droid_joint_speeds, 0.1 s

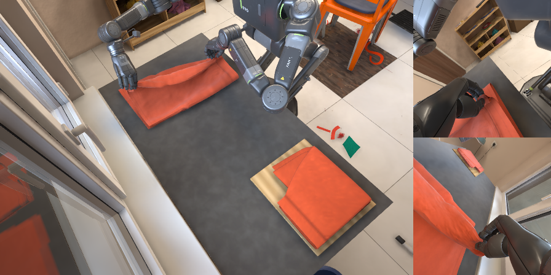R joints 85 22 -60 52 97 -73 -68, 671 -110 137, 21 6 -98, 5 100 7, 0, tips 17 40 125, 22 55 127, 5 49 126, -12 47 122, -28 49 109. L joints 68 28 -73 135 66 -73 8, 266 -32 89, 0 0 -100, 4 100 0, 0, tips 15 -58 119, 22 -69 125, 3 -70 124, -13 -68 122, -28 -70 110. Torso joints 188. Base. Camera 847 743 1009, -25 -44 -86, -79 61 -8

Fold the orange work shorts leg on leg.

[-0.14, 0.09, 0.11, -0.10, 0.12, -0.04, -0.35, 1.00, 0.000, 0.000, 0.000, 0.000, 0.000, 0.000, 0.000, 0.000, 0.000, 0.000, 0.000, 0.000, 0.000, 0.000, 0.000, -0.01, -0.14, -0.09, -0.09, -0.12, -0.03, 0.04, 1.00, 0.000, 0.000, 0.000, 0.000, 0.000, 0.000, 0.000, 0.000, 0.000, 0.000, 0.000, 0.000, 0.000, 0.000, 0.000, 0.000, 0.000, 0.000, 0.00]
